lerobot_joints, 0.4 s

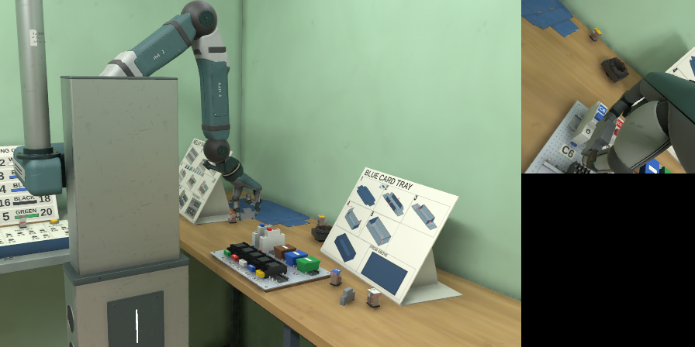R joints 89 45 133 -35 4, 85 -435 132, 4 -1 -100, -3 -100 1, 28, tips 15 16 124, 14 73 125, 6 45 63. Torso joints 792. Base. Camera -1272 362 556, 83 -52 -19, -52 -85 2
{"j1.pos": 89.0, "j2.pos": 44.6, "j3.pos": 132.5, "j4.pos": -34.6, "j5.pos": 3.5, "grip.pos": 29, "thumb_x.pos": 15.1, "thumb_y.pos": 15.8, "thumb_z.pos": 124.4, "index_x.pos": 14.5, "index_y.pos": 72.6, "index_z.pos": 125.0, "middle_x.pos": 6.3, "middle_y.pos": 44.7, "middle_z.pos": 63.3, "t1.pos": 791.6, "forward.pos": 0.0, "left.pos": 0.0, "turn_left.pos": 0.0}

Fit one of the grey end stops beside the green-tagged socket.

{"j1.pos": 87.4, "j2.pos": 57.1, "j3.pos": 132.8, "j4.pos": -47.2, "j5.pos": 3.6, "grip.pos": 13, "thumb_x.pos": 16.1, "thumb_y.pos": 38.7, "thumb_z.pos": 119.4, "index_x.pos": 17.6, "index_y.pos": 50.8, "index_z.pos": 119.3, "middle_x.pos": 6.3, "middle_y.pos": 44.8, "middle_z.pos": 63.2, "t1.pos": 791.6, "forward.pos": 0.0, "left.pos": 0.0, "turn_left.pos": 0.0}
